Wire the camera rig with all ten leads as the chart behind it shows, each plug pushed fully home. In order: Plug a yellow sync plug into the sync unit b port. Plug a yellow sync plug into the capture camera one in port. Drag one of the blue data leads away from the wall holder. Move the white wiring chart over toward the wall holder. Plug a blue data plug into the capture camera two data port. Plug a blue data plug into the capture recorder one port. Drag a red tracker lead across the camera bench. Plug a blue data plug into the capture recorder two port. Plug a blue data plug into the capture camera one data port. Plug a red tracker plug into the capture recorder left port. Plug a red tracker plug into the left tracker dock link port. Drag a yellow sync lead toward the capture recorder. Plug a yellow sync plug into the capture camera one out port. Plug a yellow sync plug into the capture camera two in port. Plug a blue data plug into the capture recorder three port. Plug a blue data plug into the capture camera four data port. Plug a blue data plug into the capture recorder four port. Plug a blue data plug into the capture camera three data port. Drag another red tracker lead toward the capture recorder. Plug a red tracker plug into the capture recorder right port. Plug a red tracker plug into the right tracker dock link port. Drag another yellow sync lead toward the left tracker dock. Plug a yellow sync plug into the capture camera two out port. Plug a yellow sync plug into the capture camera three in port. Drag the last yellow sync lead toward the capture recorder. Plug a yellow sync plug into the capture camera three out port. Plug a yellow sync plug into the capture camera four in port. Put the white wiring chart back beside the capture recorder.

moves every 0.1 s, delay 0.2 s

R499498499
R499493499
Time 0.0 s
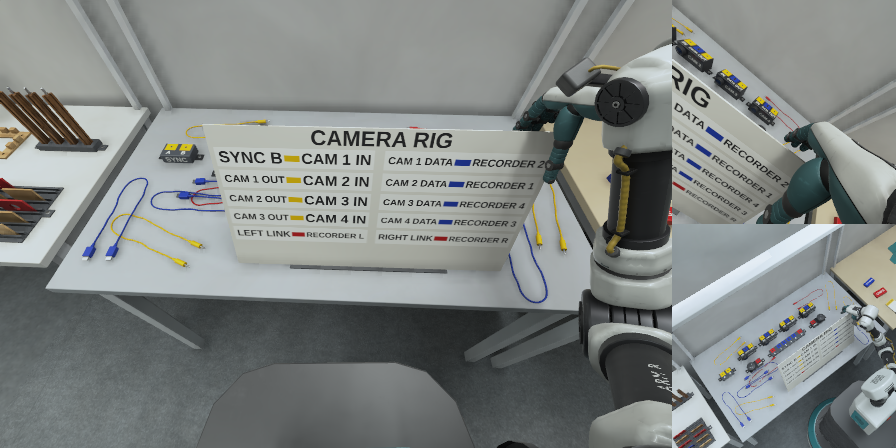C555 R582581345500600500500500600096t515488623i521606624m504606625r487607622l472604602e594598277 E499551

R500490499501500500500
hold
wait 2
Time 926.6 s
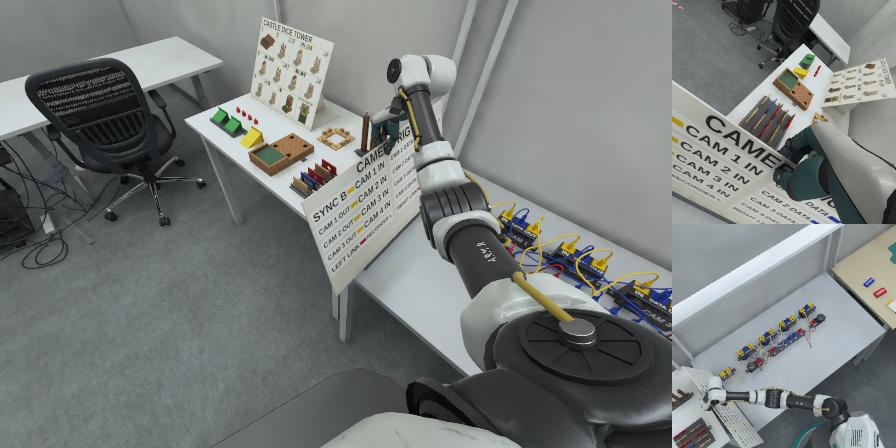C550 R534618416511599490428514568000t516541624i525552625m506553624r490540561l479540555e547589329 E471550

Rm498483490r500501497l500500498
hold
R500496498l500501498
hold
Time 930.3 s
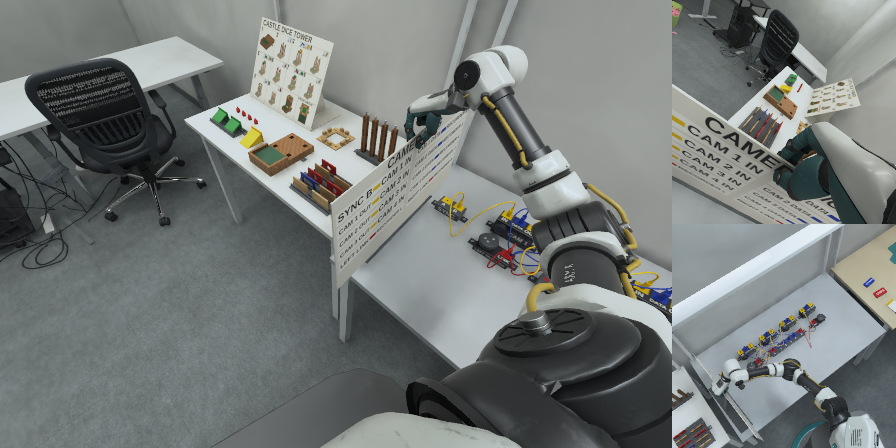C550 R549602401497600503427496568000t515541624i524552625m506553624r490543556l478542551e586584312 E471550

R499472498
R499470498500501500500
R498466497500503500500
R496464497500506500500
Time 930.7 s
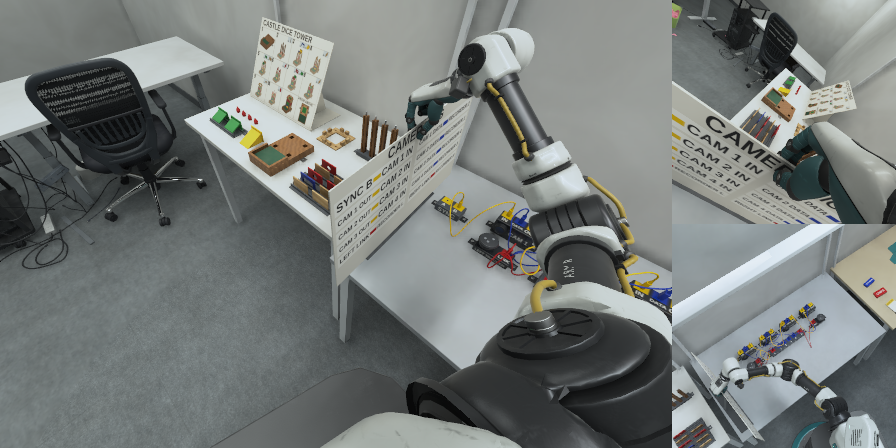C550 R548595401497600503427496568000t515541624i524552625m506553625r490543556l478542551e585583314 E471550

R495463496500507500500
R495464497500508500500
R495465497500508500500
R495467497500509500500
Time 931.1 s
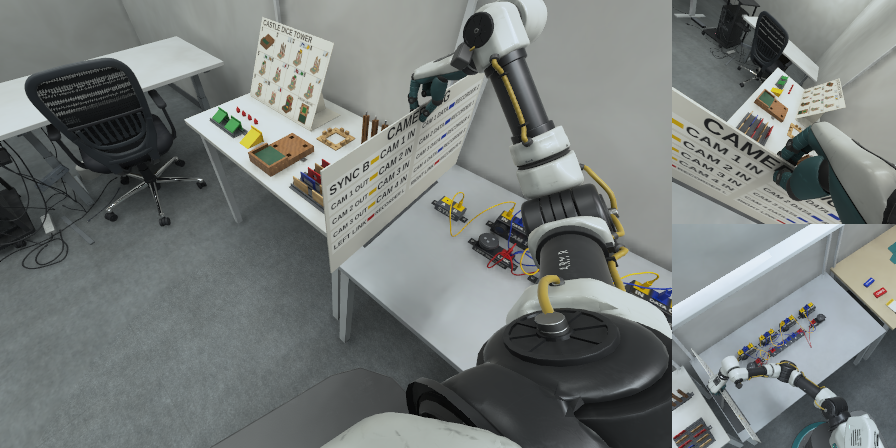C550 R547582401498600503433496574000t515541624i524552625m506553625r490543556l478542551e581580319 E471550

R495470496500508499500
R496473496500507499500
R496477497500506500500
R497482497500505500500
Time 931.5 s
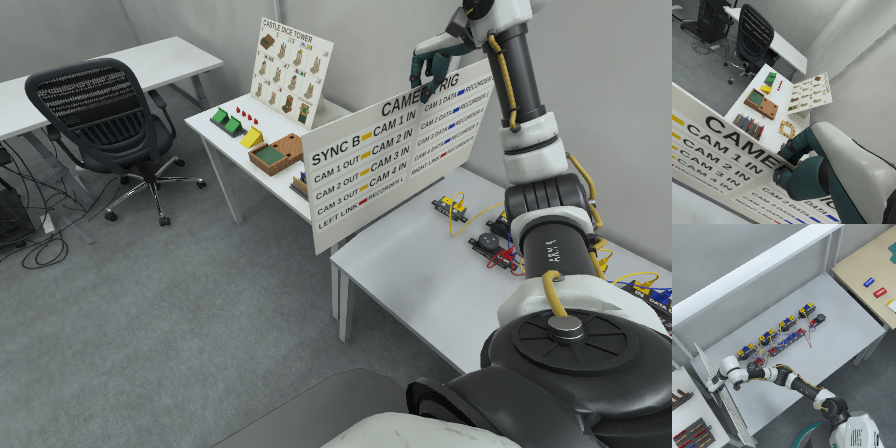C550 R546572400498600503442497581000t515541624i524552625m506553625r490543556l478542551e575579324 E471550

R498487497
R499490497500502500500
R499493498
hold
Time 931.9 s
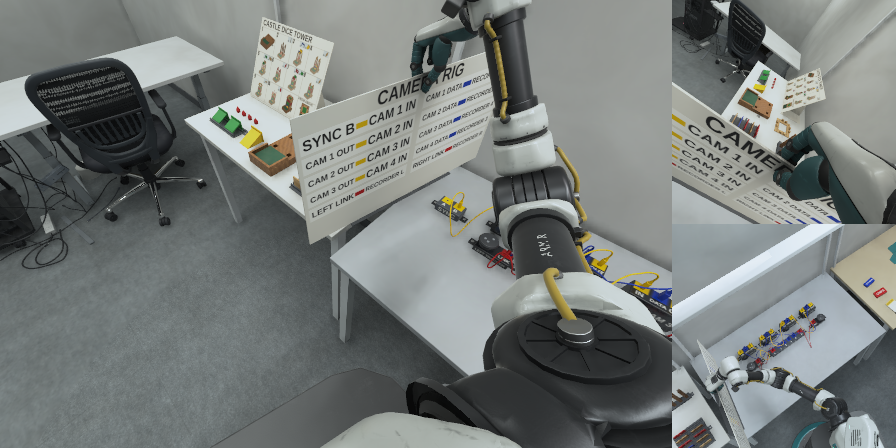C550 R545567400498600503446497584000t515541624i524552625m506552625r490543556l478542551e571578326 E471550

hold
hold
B500500498
B500501492
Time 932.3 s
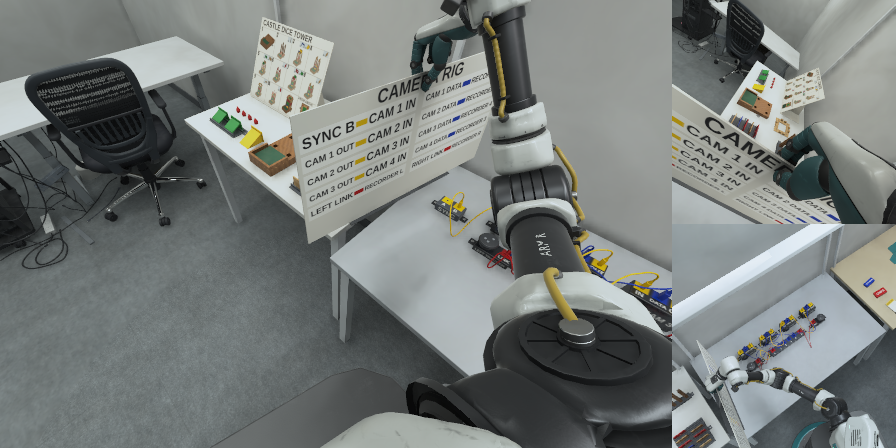C550 R545567400498600503446497584000t515541624i524552625m506553625r490543556l478542551e571578326 E471550

B500503482
B501505472
B501507463
B501509455
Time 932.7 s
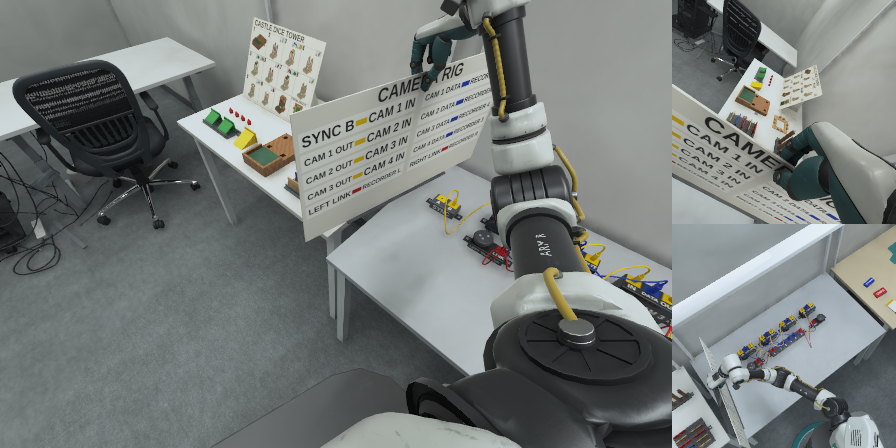C550 R545567400498600503446497584000t515541624i524552625m506553625r490543556l478542551e571578326 E471550

B501510447
B502511439
B502512432
B502513427
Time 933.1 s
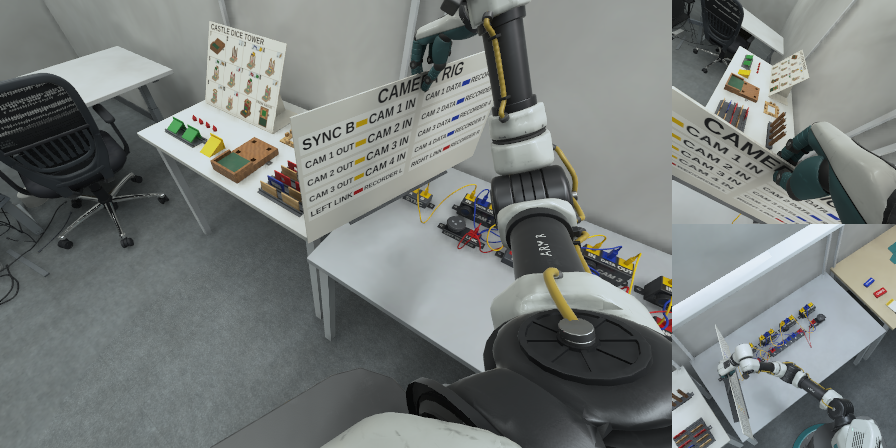C550 R545567400498600503446497584000t515541624i524552625m506553625r490543556l478542551e569578328 E471550

Rt503536480m498483489 B502514423
B503515418
B503516415
B503516414
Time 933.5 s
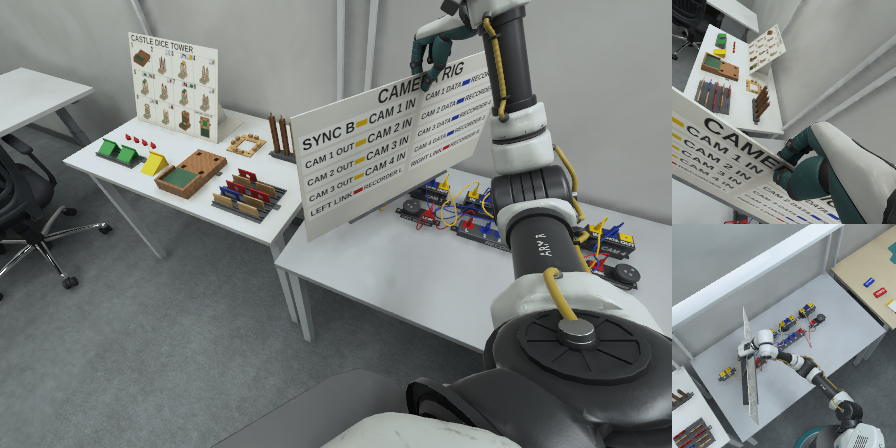C550 R545567400498600503446497584000t515541624i524552625m507553624r490543556l478542551e571578326 E471550

B503516415
B503515415
B503515415
B502514419
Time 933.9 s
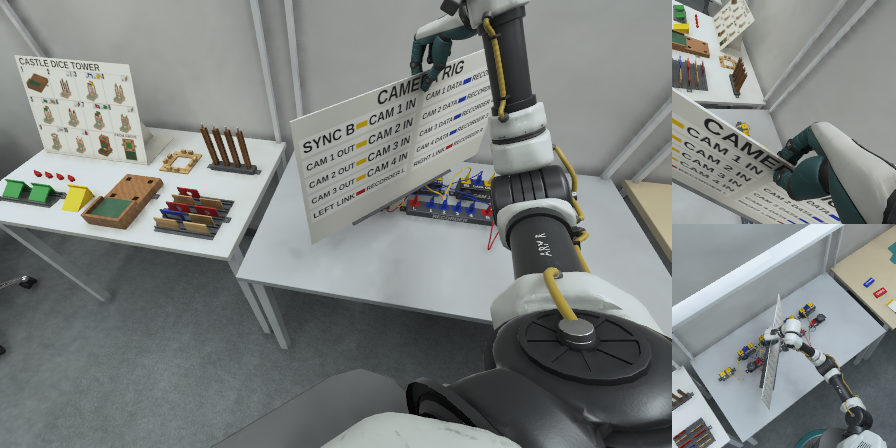C550 R545567400498600503446497584000t515541624i524552625m507552624r490543556l478542551e571578326 E471550

B502514423
B502513427
B502512434
B502511441
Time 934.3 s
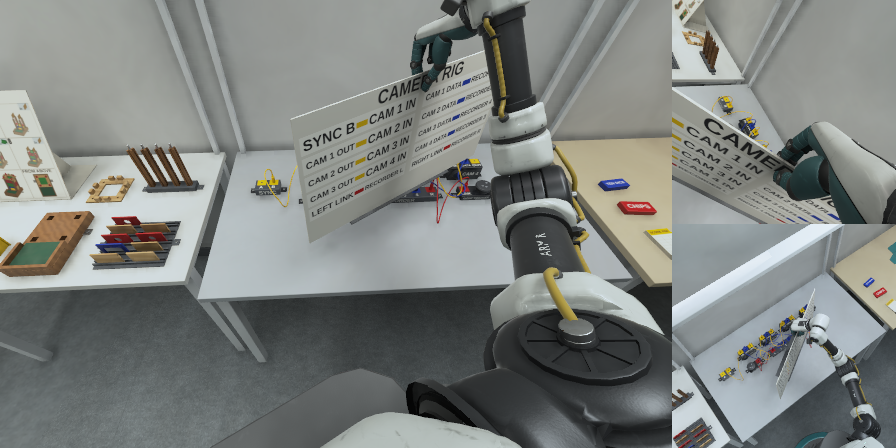C550 R545567400498600503446496584000t515541624i524552625m507552624r490543556l478542551e571578326 E471550

B502510449
B501508457
B501506466
B500505475
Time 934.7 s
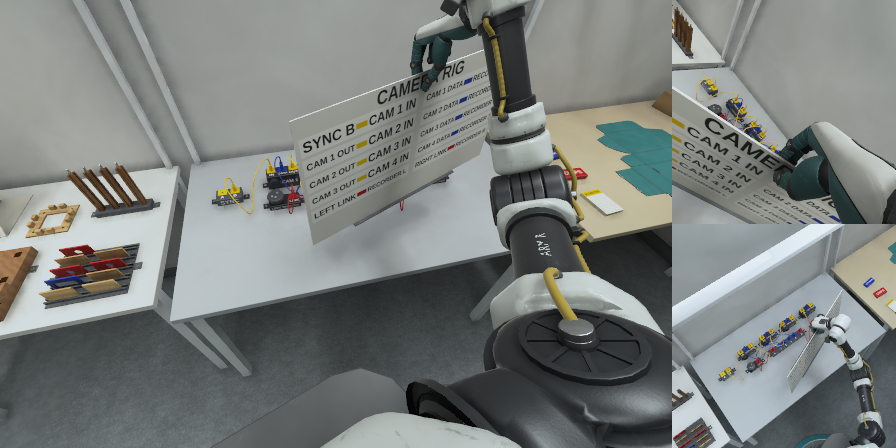C550 R545567400498600503446497584000t515541624i524552625m507552624r490543556l478542551e571578326 E471550

B500503484
hold
hold
hold
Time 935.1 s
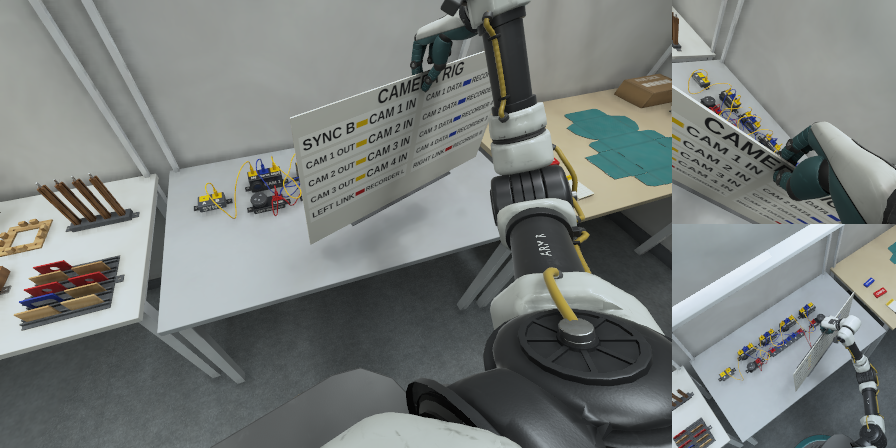C550 R545567400498600503446497584000t515541624i524552625m507552624r490543556l478542551e571578326 E471550

hold
hold
hold
hold
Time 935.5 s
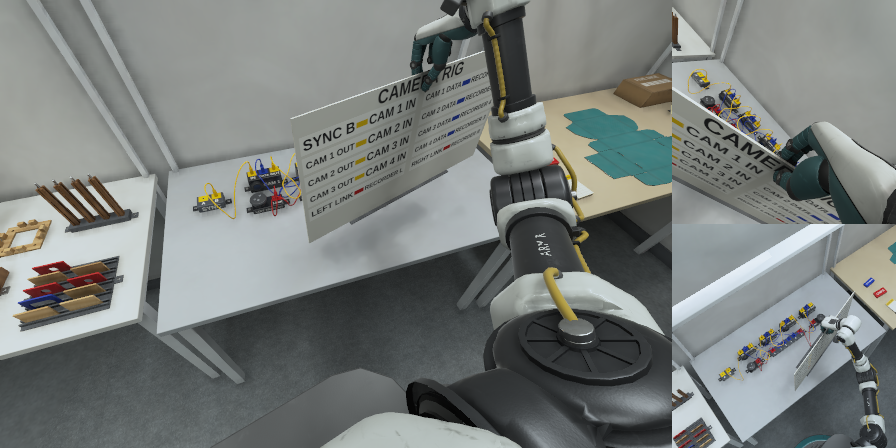C550 R545567400498600503446497584000t515541624i524552625m507552624r490543556l478542551e571578326 E471550

hold
hold
hold
R499499498
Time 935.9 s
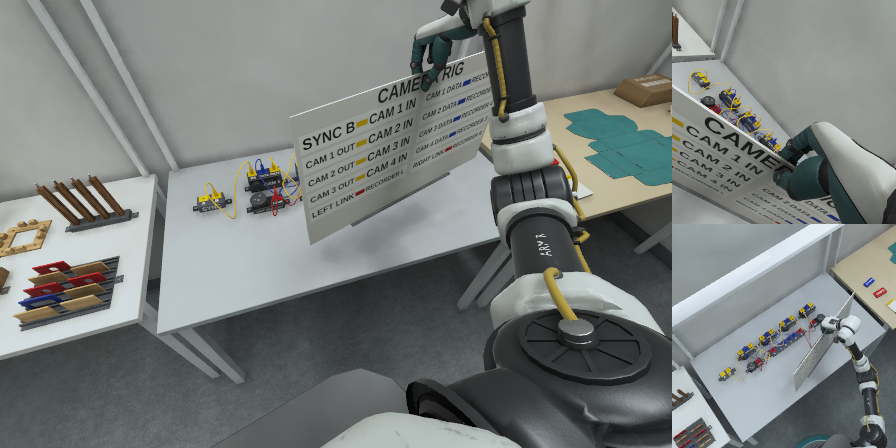C550 R545567400498600503446497584000t515541624i524552625m507552624r490543556l478542551e571578326 E471550

R499503497500501500500
R500508496500503500500
R501513496500505500500
R502519495500506500500
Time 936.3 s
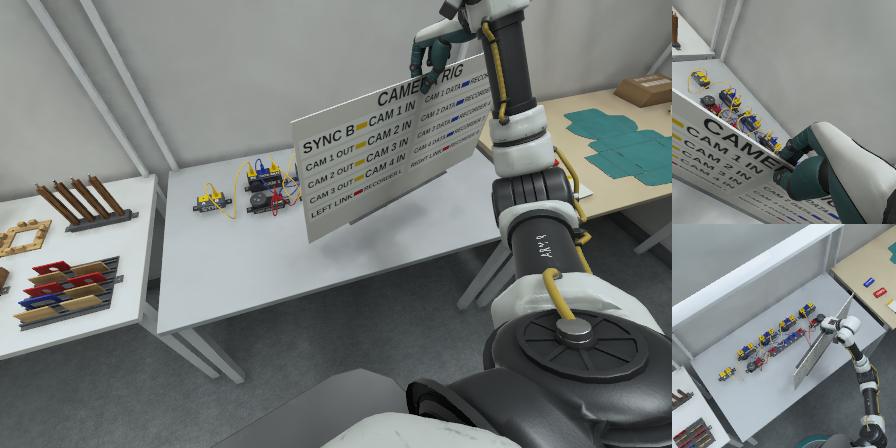C550 R545569400498600503447497585000t515541624i524552625m507552624r490543556l478542551e572578325 E471550

R502524494500508500500
R502528494500510500500
R502530493501512500500
R502531494501512500500
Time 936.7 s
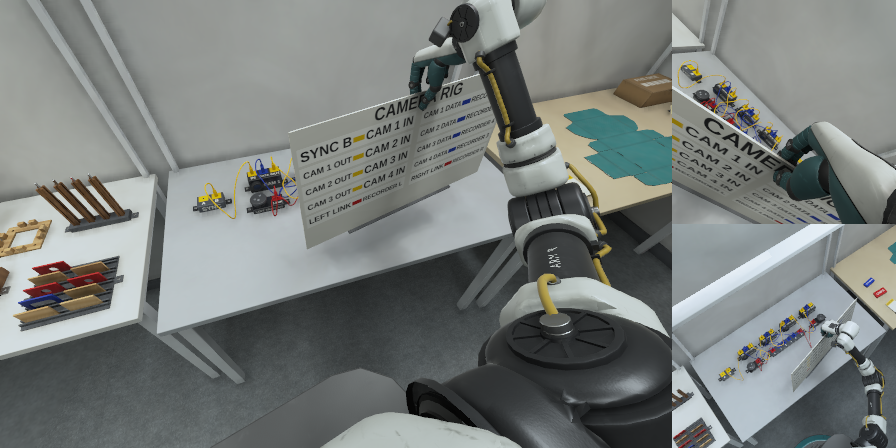C550 R546580399499600503456497590000t515541624i524552625m507552624r490543556l478542551e580583318 E471550

R503530494500511500500
R502530495500509500500
R501529496500506500500
R500528497
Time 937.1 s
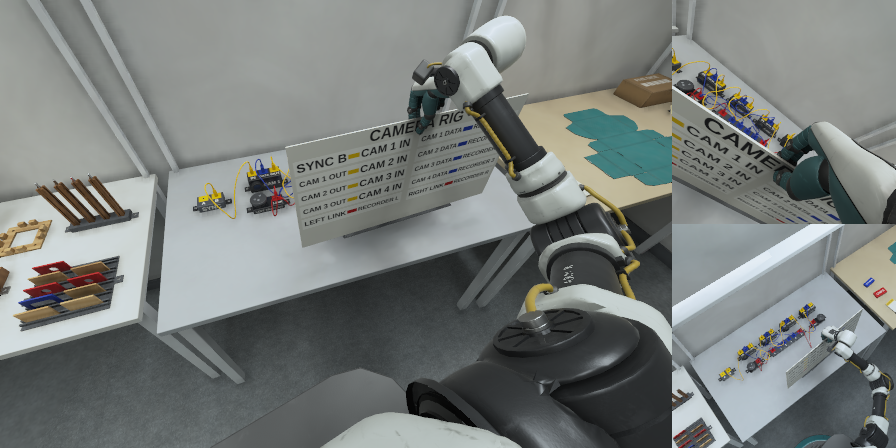C550 R547593397499600503470497595000t515541624i524552625m507552624r490543556l478542551e588586310 E471550

R500525498
R500520498
R499516498
R499511498
